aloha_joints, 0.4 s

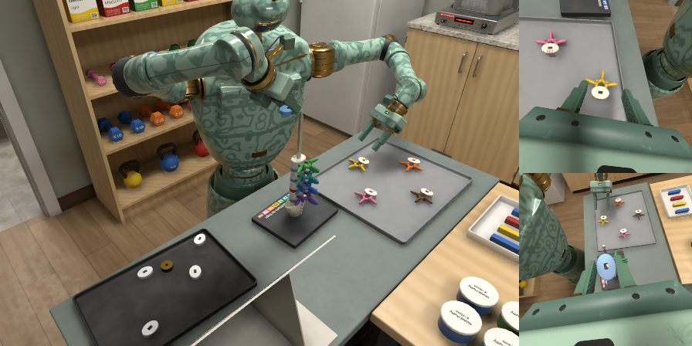R joints 136 34 -95 76 -63 106 -97, 527 -87 1123, -26 64 -73, 92 39 1, 33. L joints 110 101 -104 127 -77 74 -95, 366 307 841, 3 -68 -73, -100 -4 -1, 61. Torso joints 174. Base. Camera 1228 -463 1503, -75 32 -58, 40 91 -1
[1.917, 1.759, -1.823, 2.225, -1.346, 1.300, -1.653, 0.56, 2.371, 0.585, -1.654, 1.322, -1.103, 1.856, -1.699, 0.30, 0.174, 0.000, 0.000, 0.000]

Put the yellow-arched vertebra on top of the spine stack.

[1.917, 1.754, -1.821, 2.224, -1.350, 1.304, -1.649, 0.56, 2.366, 0.574, -1.639, 1.349, -1.091, 1.815, -1.649, 0.21, 0.174, 0.000, 0.000, 0.000]
